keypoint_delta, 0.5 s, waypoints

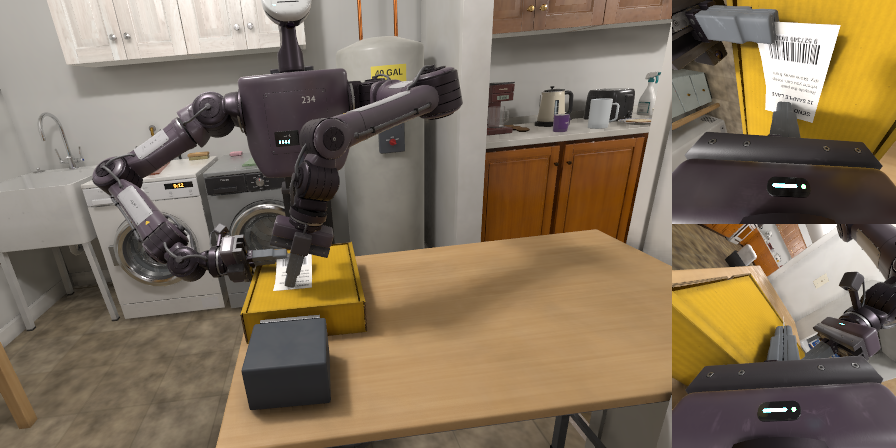R -149 344 749, 100 0 3, 1 -89 -45, 0. L -120 357 660, -34 94 -2, 94 34 5, 0. Base. Camera 436, -3 35 94, 100 8 0

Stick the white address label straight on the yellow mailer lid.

R499496497500513506501488494 L499504500504501500496498499 B500500500
